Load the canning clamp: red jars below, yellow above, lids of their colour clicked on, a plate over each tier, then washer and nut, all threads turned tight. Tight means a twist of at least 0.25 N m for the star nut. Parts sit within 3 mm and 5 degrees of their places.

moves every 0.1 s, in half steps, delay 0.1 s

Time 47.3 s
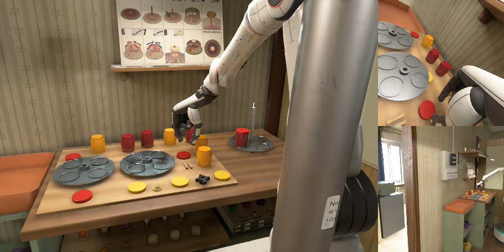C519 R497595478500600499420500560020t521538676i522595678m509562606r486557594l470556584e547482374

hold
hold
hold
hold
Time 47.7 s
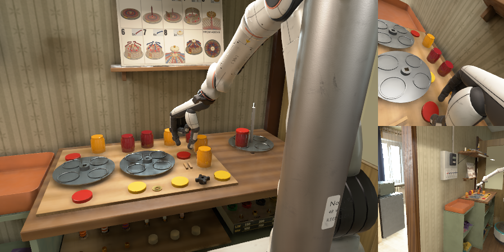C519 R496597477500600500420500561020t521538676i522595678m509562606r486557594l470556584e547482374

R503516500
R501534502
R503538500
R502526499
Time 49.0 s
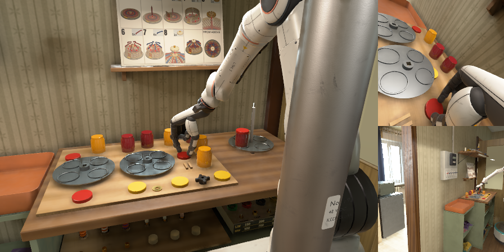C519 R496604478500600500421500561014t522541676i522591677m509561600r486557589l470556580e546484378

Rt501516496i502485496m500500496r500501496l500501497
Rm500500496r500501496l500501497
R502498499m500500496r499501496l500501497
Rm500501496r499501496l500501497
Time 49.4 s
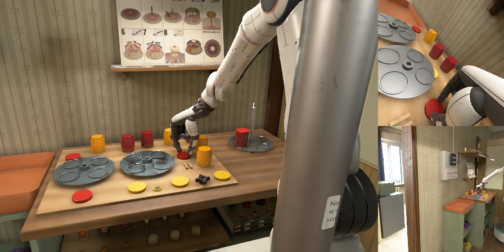C519 R496604477500600500420500561014t522542676i522591678m509561593r486558583l470558575e546484378

R502494499t501513496i502488496
R502488499t500507498i500493498m500502498r500502498l500501498
R503472500t500505499i500495499m500502498
R504456502500502500500r500502499
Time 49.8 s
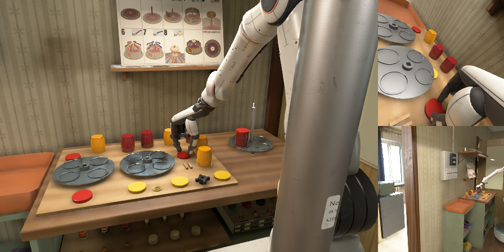C519 R496603477500600500420500561015t522542676i522591677m509563590r486559580l469559572e547484377

R509430508500504500500t500506498i501494498
R516414515500508500500t500505499i501495499
R525420529500512500500t500507498i501493498
R534440539500516500500t500509498i501491498
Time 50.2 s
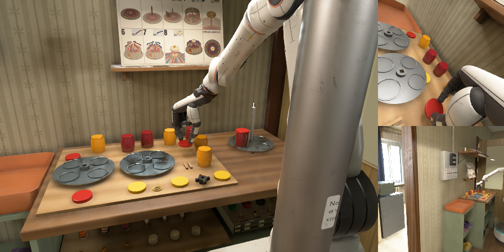C519 R498588480499600500423499564015t522542676i522591678m509564589r486561579l469560572e549481371

R550460560500524500500t501511497i502489497
R562476574500530500500t501509498i502491498
R566484578500532500500t500507498i501493498
R562486574502530499500t501509498i501491498
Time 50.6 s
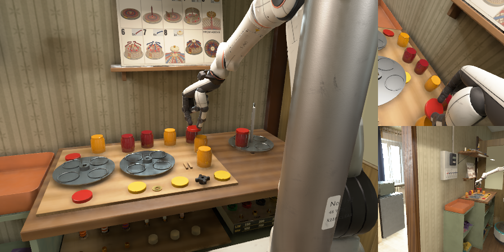C519 R509580494499600499437500577015t522542676i522591678m509564588r486561579l469560572e550483377

R549488556502522499500t501511497i501489497
R530490535502514499500t501513496i502488496
R516494515503508497500t501515496i502486496
Ri502485496
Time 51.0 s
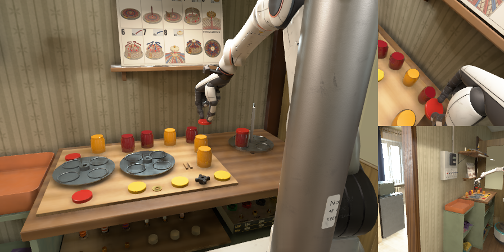C519 R518578505499600499449500586015t522542676i522591677m509564588r486561579l469560572e551485381

Rt501513497i502487497
Rt500507498i501493498r499501499
R497500500t500505499i501495499
R487504509
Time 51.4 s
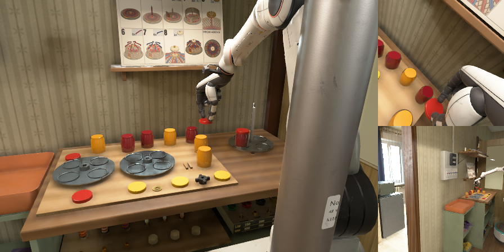C519 R518578505500600500449500586015t522542676i522592678m509564588r486561579l469560572e551485381

R469510519
R451518532
R441522538i500494498
R450528531
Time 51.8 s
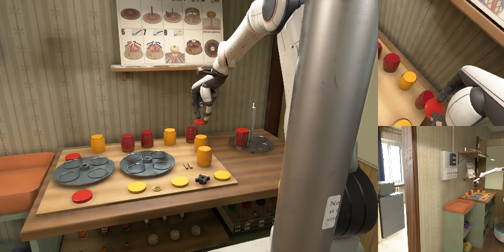C519 R512581510500600499449500586015t522542676i522592678m509564588r485561579l469560572e548488386

R466530519t500508498i501492498l500500501
R485528508t501510497i502490497
R496526501t501512497i502489497
R502522499t501510497i502490497l501500500
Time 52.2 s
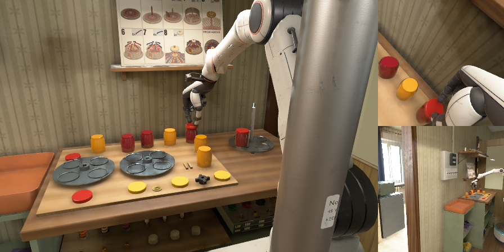C519 R504588515500600499449501586015t522542676i522591677m509564588r485561579l468560572e545493393

R502518499t500505499i500495499
R502524496t500507498i501494498
R502530496t500510498i501492498
Rt501512497i502490497
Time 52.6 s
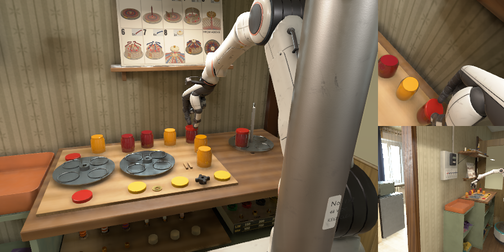C519 R504589515500600501449499586016t521541676i522591677m509564588r485561579l469560572e545493393

Rt501514497i502488497
R502528496498500501500t501516496i502487496
Rt501517496i502486496
hold
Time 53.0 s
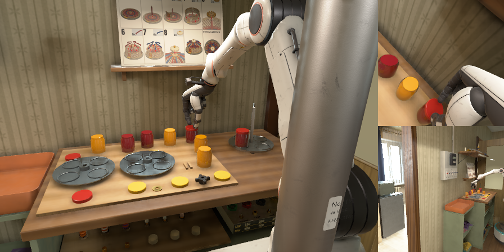C519 R504589515499600500450499586016t521541676i522591677m509564588r485561579l469560572e545493393

R502526496
R502516496
R502504496
R502496496
R503488497
R508476503t501513497i502488497
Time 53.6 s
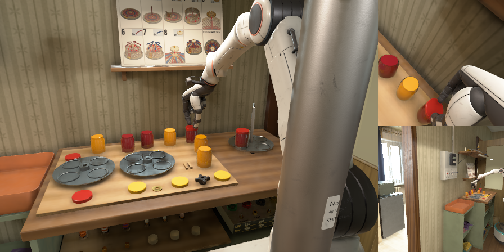C519 R504589515499600500449500586015t521542676i522591677m509564588r485561579l469560572e545493393

R519466513t501511497i502490497
R541470525t501513497i502488497
R560480538t501507498i501493498
R571488542t501509498i501491498
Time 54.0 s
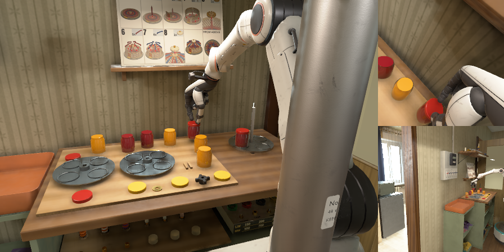C519 R510584519500600500449500586015t522542676i522592677m509564588r485561579l469560572e548495395

R573490538t501511497i502489497
R574492533t501513497i502487497
R575492528t501514496i502485496
R575492522t501515496
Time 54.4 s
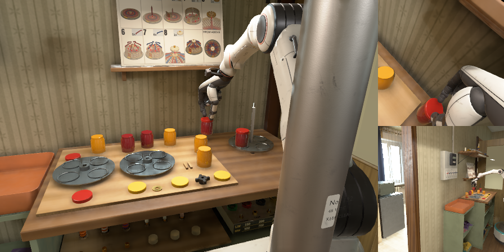C519 R525583528499600500449500586015t522542676i522592678m509564588r485561579l469560572e553499401

R574488518
R570480513
R566472509
R561462503
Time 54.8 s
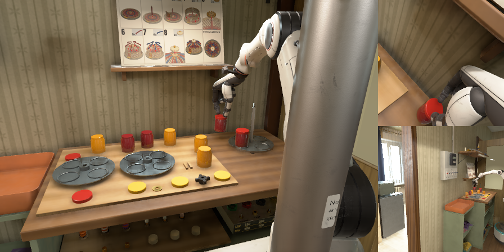C519 R541580532499600500449499586015t522542676i522591678m509564588r485561579l469560572e559501404

R560456498
R558446497
R556442494
R562450489
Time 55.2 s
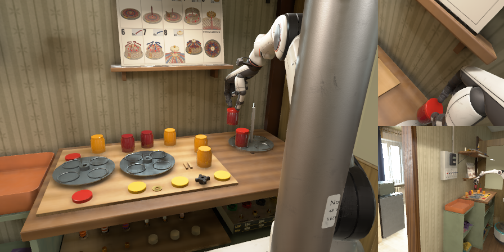C519 R554570532499600501449499586015t522542676i522591678m509564588r485561579l469560572e564501403

R573466484
R578498480
R577530475
R567556473
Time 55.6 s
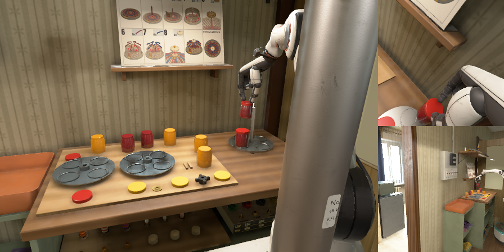C519 R568565530499600501449499586015t522542676i522591678m509564588r485561579l469560572e568501402

R556560475
R538548480
R527532485
R511512491
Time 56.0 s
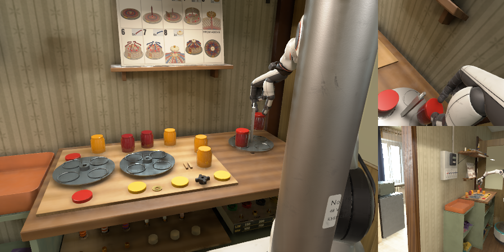C519 R581579525498600500449499586015t522542676i522591678m509564588r485561579l469560572e573501400

R502500496
hold
hold
hold
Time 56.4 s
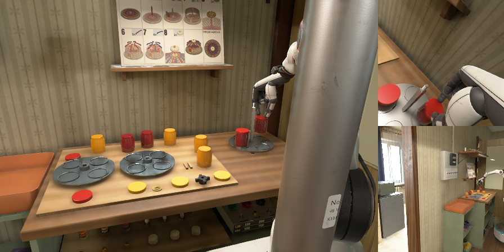C519 R582580524499600500449499586015t522542676i522591678m509564588r485561579l469560572e573501400

hold
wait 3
R500510497
R502524496
R502532496
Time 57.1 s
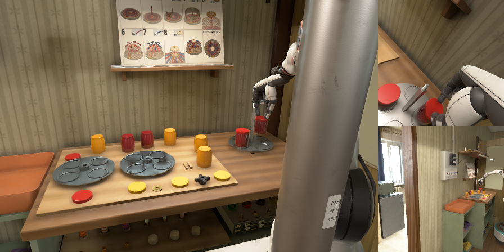C519 R582583524499600500449499586015t522542676i522591678m509564588r485561579l469560572e574501401

R500528497
R499520496
R498512494
R499504496
